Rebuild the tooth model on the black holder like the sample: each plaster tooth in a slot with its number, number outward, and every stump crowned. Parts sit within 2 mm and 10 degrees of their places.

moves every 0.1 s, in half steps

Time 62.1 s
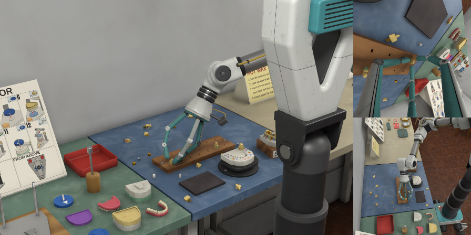C524 R496703631453581464436441451024t500485697i518510699m482510699e614609650

R501502496509500484500t500483504
R499500494515500476500t500482504
R496498492522500471500e450480510
R494498491525500466500t500483504e438478509
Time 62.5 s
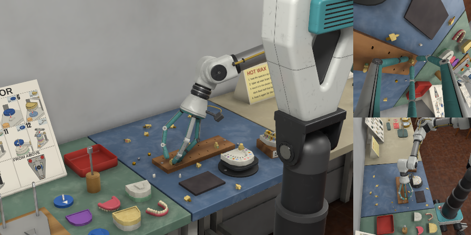C524 R495703630463588471430453446027t500480698i518510699m482510699e609607651

R494498491526502465500t500484504e428478506
R493498492527502463500t500486504
R493500492530502463500
R493502492530502463500t500491502
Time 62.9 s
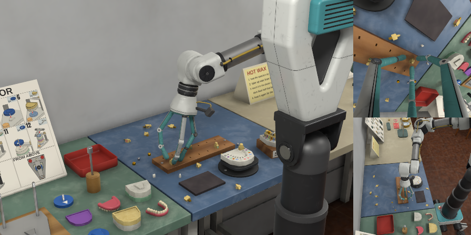C524 R495702630482597485422477441033t500472701i518510699m482510699e597603652

R492504491530502463500t500495501
R492504491528502466500t500498500
R493502492521500476500t500502500
Rt500504499
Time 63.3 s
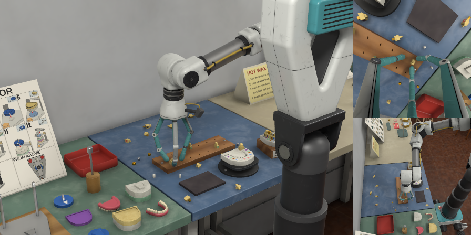C524 R495704630499600499420499440034t500471702i518510699m482510699e582602650

Rt500508498
R501498498501500498500t500508498
hold
hold
Rt500501500
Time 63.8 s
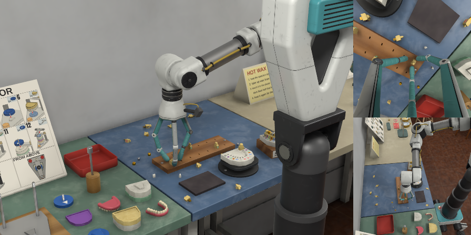C524 R495704630500600500420500440028t500480700i518510699m482510699e580601649

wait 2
R500488497
R500478497
R500462497
R500454500
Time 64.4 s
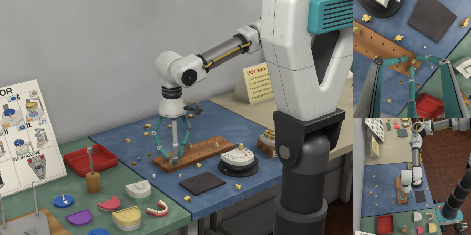C524 R495701630500600500420500440027t500480700i518510699m482510699e580600650

R502456514502502501500
R506464532503504500500
R511476563504506501500
R514484588505508504500e534478518
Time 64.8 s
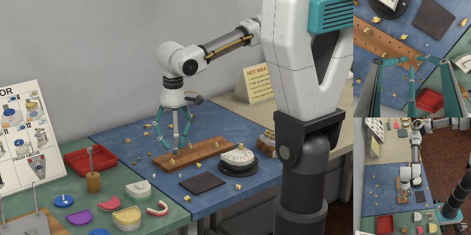C524 R496695635500600501419501441027t500480700i518510699m482510699e583597652

R519492612506508505500e538478519
R522496624508508506500
R523500630508510506500
R523502630508510506500
